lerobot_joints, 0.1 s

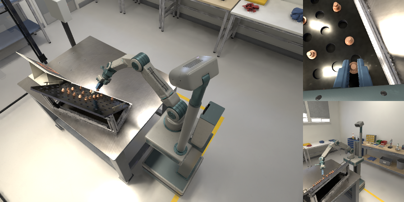R joints 6 49 5 82 55 41 149, 735 99 129, 34 58 -74, -10 -76 -64, 15. Torso joints 590. Base. Camera -199 626 1284, 35 -47 -81, -81 -59 -1
{"j1.pos": 6.0, "j2.pos": 49.4, "j3.pos": 5.1, "j4.pos": 82.3, "j5.pos": 55.2, "j6.pos": 41.2, "j7.pos": 149.1, "grip.pos": 13, "t1.pos": 589.9, "forward.pos": 0.0, "left.pos": 0.0, "turn_left.pos": 0.0}

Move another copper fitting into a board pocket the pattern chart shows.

{"j1.pos": 5.2, "j2.pos": 53.2, "j3.pos": 4.7, "j4.pos": 77.8, "j5.pos": 54.5, "j6.pos": 42.3, "j7.pos": 150.2, "grip.pos": 0, "t1.pos": 590.0, "forward.pos": 0.0, "left.pos": 0.0, "turn_left.pos": 0.0}
